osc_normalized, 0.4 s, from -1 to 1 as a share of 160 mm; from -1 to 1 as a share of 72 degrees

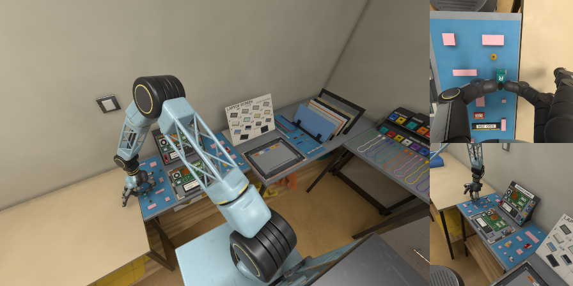R 601 340 33, -18 2 -98, 0 100 2, 10, tips 0 -19 158, 30 111 168, 0 14 161, -30 111 168. Base. Camera 12 168 934, 62 -30 -72, -44 -90 0

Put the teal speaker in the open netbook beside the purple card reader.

[-0.047, -0.359, 0.064, 0.004, -0.019, 0.006, 1.00, 0.000, 0.000, 0.000, 0.000, 0.000, 0.000, 0.000, 0.000, 0.000, 0.000, 0.000, 0.000, 0.000, 0.000, 0.000]
